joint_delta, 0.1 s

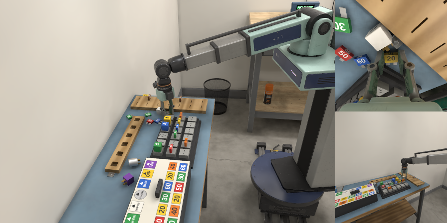R joints -8 79 117 116 4 -82 -113, 715 113 837, -5 7 -100, -86 -51 1, 28. Torso joints 701. Base. Camera 709 1254 1588, 0 -84 -54, -100 3 -6

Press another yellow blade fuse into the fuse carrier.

R500506499499500494500472
